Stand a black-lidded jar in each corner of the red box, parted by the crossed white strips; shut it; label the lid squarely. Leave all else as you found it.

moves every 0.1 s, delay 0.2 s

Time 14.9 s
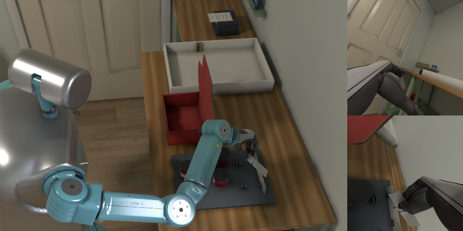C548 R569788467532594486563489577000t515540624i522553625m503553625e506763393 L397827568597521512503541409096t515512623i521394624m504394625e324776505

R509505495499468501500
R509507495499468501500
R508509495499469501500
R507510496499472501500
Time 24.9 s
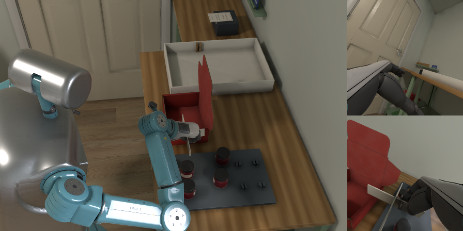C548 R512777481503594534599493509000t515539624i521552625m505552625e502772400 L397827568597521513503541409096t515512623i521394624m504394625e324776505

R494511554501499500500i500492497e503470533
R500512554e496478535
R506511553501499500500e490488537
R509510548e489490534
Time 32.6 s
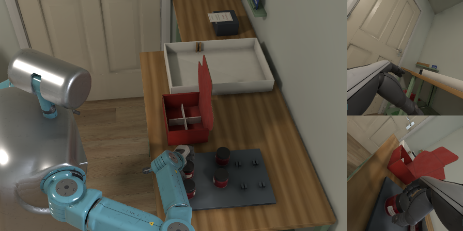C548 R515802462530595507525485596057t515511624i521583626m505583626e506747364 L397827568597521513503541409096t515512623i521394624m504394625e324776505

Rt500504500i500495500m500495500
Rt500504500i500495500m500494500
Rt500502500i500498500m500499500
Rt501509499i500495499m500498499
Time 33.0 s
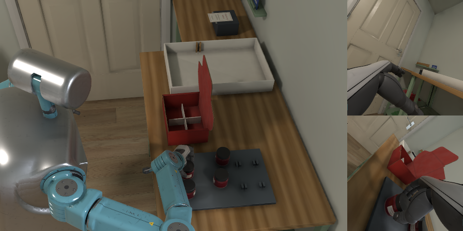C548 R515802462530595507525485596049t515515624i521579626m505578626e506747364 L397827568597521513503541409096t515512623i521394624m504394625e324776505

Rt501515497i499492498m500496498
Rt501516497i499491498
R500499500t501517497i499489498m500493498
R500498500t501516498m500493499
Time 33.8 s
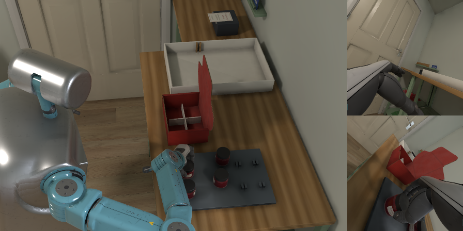C548 R515799463530595507525485596046t515516624i521577625m504576625e506746365 L397827568597521513503541409096t515512623i521394624m504394625e324776505

R501469530500497500500e509479528
R501470541500496500500e509482537
R503474549500495500500e508484545
R503477553501494500500e505486547
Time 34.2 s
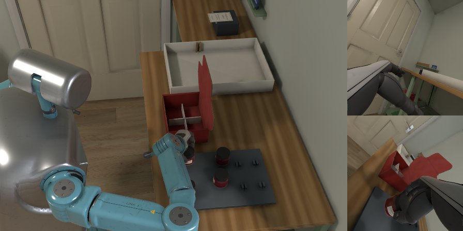C548 R516787474530595508520486597046t515516624i521577625m504576625e509738375 L397827568597521513503541409096t515512623i521394624m504394625e324776505

R504482554501495500500e502490548
R505486556501495499500e498492551
R506490557500494499500
R506495557500494500500
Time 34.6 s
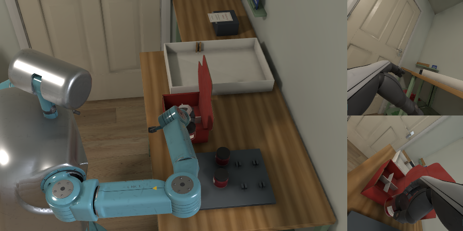C548 R517780497529595510513485598046t515516624i521577625m504576625e510733396 L397827568597521513503541409096t515512623i521394624m504394625e324776505

R507500556501495500500t500517497
R507504556501495499500
R506506554501495499500
R506508548500495499500
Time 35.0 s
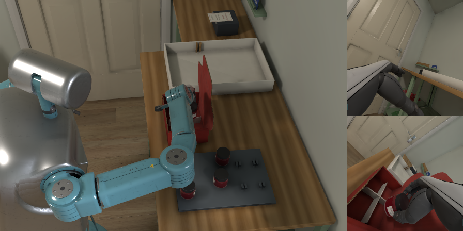C548 R519779520528595513505485599046t515516624i521577625m504576625e504734418 L397827568597521513503541409096t515512623i521394624m504394625e324776505

R505508537501496500500
R503507525
R502504513501499499500
R501502505
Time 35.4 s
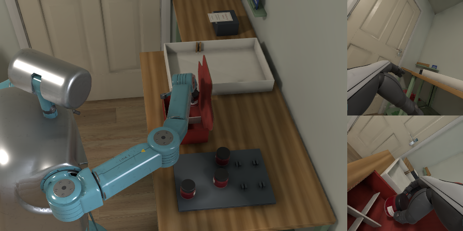C548 R521782537527595514500485599046t515516624i521577625m504576625e494739436 L397827568597521513503541409096t515512623i521394624m504394625e324776505

hold
hold
hold
R501503500
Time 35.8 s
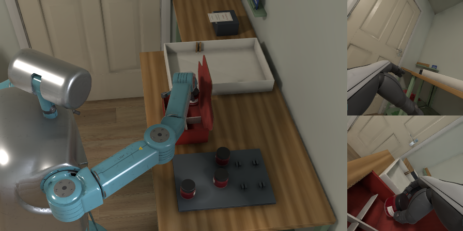C548 R521782538528595515499485599046t515516624i521577625m504576625e493740437 L397827568597521513503541409096t515512623i521394624m504394625e324776505

R502509500
R502518500
R502527499
R501533500e497515503
R500535500
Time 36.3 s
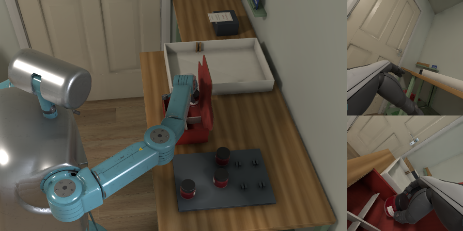C548 R522788538528595515499485599046t515516624i521577625m504576625e493744437 L397827568597521513503541409096t515512623i521394624m504394625e324776505

R499530500
R499523500
R500514500
R500508500
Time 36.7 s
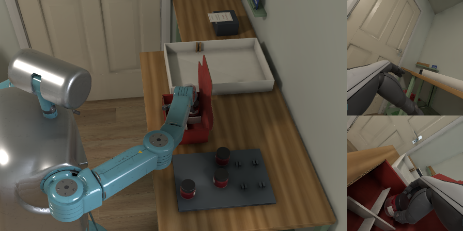C548 R521801538528595515499485599046t515516624i521577625m504576625e491750438 L397827568597521513503541409096t515512623i521394624m504394625e324776505

hold
hold
R500501500t501513498i499492499m500496499
Rt500504500i500497500m500499500
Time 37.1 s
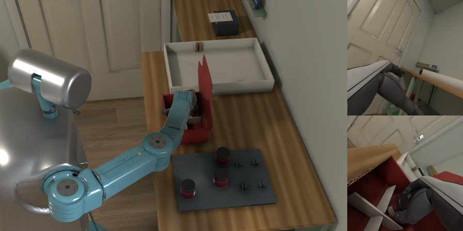C548 R522804538528595515499485599046t514516624i521577625m504577625e490751439 L397827568597521513503541409096t515512623i521394624m504394625e324776505

Rt500499500i500501500m500501500
Rt500499500i500501500m500501500
Rt500498500i500502500m500502500
Rt500498500i500502500m500502500
Rt501497500i500503500m500503500
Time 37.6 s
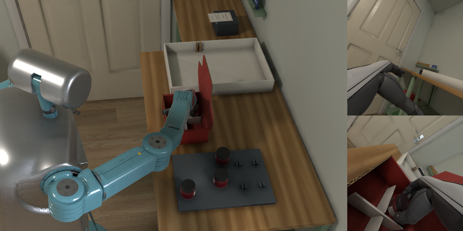C548 R522804538528595515499485599051t514514624i521580626m504579626e490751439 L397827568597521513503541409096t515512623i521394624m504394625e324776505

Ri500502500
R500499500
R500494500
R500486500
R500474500
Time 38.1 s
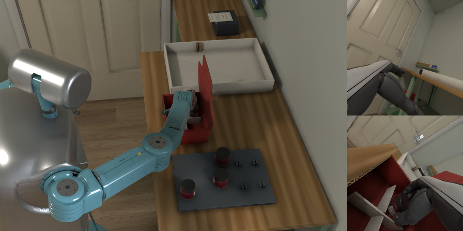C548 R522804538528595515499485599055t515511624i521582626m504581626e491751439 L397827568597521513503541409096t515512623i521394624m504394625e324776505

R499465498t500501500
R496461491e515474486
R492464483
R488474470499502500500
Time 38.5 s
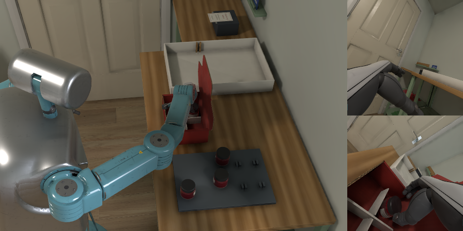C548 R521790537528595515499484599055t515512624i521582626m504582626e494743435 L397827568597521512503541409096t515512623i521394624m504394625e324776505

R485484459
R487492449500503501500
R491496444500503501500
R496498442500503501500e516492444
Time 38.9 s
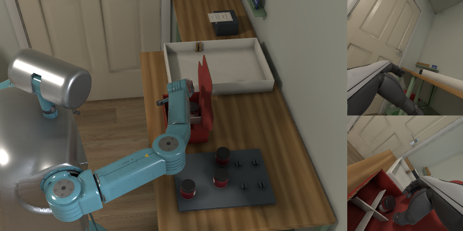C548 R516783524529595514501485599055t515512624i521582626m504582626e505736418 L397827568597521512503541409096t515512623i521394624m504394625e324776505

R501498442499503501500
R508499442499503501500
R514499442499503500500
R520500444499503500500e499498446
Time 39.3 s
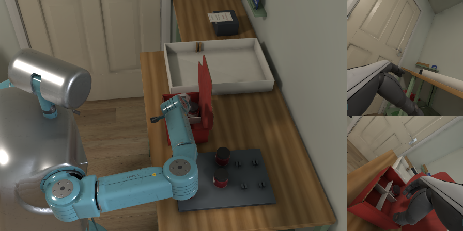C548 R516781500529595513506485599055t515512624i521582626m504582626e510733395 L397827568597521512503541409096t515512623i521394624m504394625e324776505

R524500448499503500500e495497449
R531503454500503501500e493500457
R537506462500503501500
R541511477499503500500
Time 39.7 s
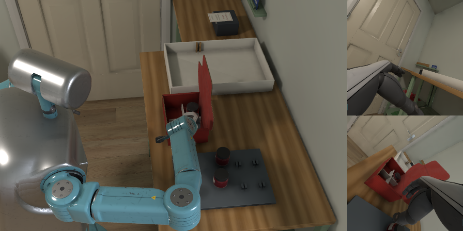C548 R524781478530595512510485598055t515512624i521582626m504582626e509733374 L397827568597521512503541409096t515512623i521394624m504394625e324776505

R541515493499503500500
R536517510
R528516520500502500500
R518512520500502499500
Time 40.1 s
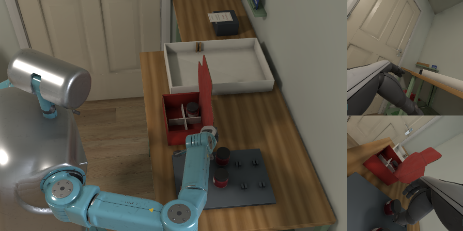C548 R541786470529595510514485598055t515512624i521582626m504582626e509736373 L397827568597521512503541409096t515512623i521394624m504394625e324776505

R509508516
R504503508
hold
hold
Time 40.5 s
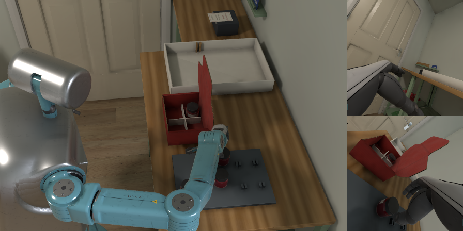C548 R547791478530595510516485598055t515512624i521582626m504582626e510739381 L397827568597521513503541409096t515512623i521394624m504394625e324776505

hold
R500504501t500496500i500504500m500504500
R501508502
R501513502e501503504
R501517502
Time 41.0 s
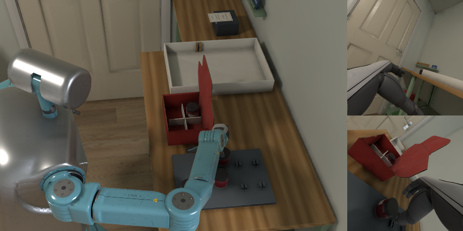C548 R548792478530595510516485598060t515510624i521585626m504584626e510740382 L397827568597521513503541409096t515512623i521394624m504394625e324776505

R501519501
R500518501
R500513500
R500509500
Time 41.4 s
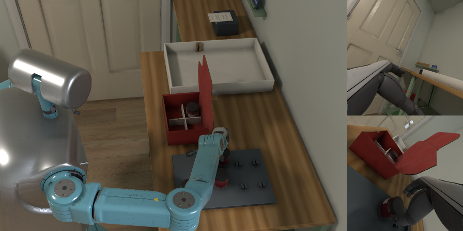C548 R548799479530595510516485598062t515509624i521586626m504585626e510743383 L397827568597521513503541409096t515512623i521394624m504394625e324776505

hold
R500502500
hold
hold
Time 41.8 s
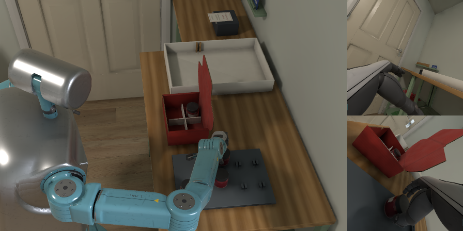C548 R548801479530595510516485598062t515509624i521586626m504585626e510744383 L397827568597521513503541409096t515512623i521394624m504394625e324776505

hold
Rt500505500i500496500m500495500
hold
Rt500505500i500496500m500495500
Rt500504500i500495500m500495500
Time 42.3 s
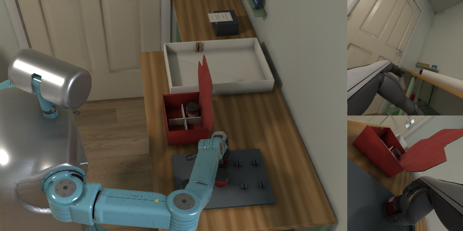C548 R548802479530595510516485598055t515512624i521582626m504581626e510744383 L397827568597521513503541409096t515512623i521394624m504394625e324776505

Rt500504500i500495500m500494500
Rt500504500i500495500m500494500
Rt500499500i500494500m500500499
Rt500501500i500499500m500499500
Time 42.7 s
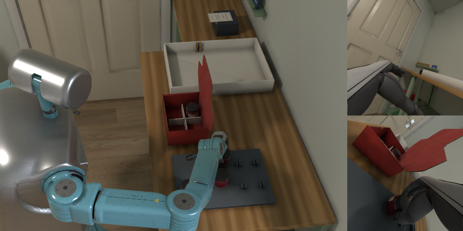C548 R548802479530595510516485598048t515514625i521577626m504577626e510744383 L397827568597521513503541409096t515512623i521394624m504394625e324776505

Rt501508499i500497499m500497499
Rt501515498i500494499m500494499
Rt501518497i499490498m501493498
hold
R500499500i499489498m501492498
R500498500
R500493499
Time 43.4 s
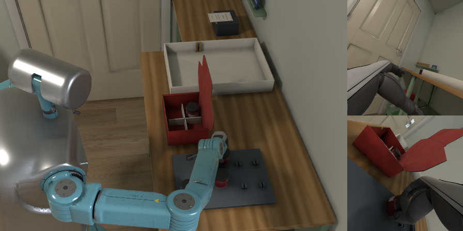C548 R548802479530595510516485598046t515515624i521576625m504577625e510744383 L397827568597521513503541409096t515512623i521394624m504394625e324776505

R500486498
R498477494
R495468488
R490461483500499500500e497478479
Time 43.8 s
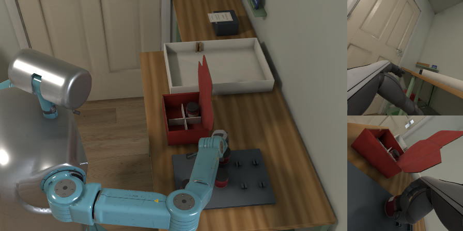C548 R548797478530595510516485598046t515515624i521576625m504576625e510742382 L397827568597521513503541409096t515512623i521394624m504394625e324776505

R484458479500498500500e495477475
R476460482500497501500e494479477
R469464491500497501500e494481482
R463470504500497500500
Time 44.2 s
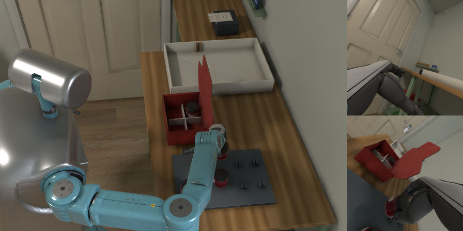C548 R540779470529595511513485598046t515515624i521575625m504576625e508733372 L397827568597521512503542409096t515512623i521394624m504394625e324776505

R460476517500497500500
R460485527
R462492536500498500500
R465498542500497500500e505493540
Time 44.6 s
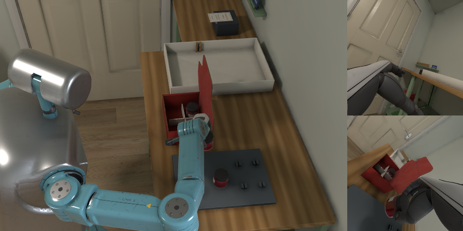C548 R526770475529595512510485598046t515515624i521575625m504576625e508727374 L397827568597521513503541409096t515512623i521394624m504394625e324776505

R468503545500497501500e503494545
R472506546500497500500
R475508548500497500500
R479510550500497500500
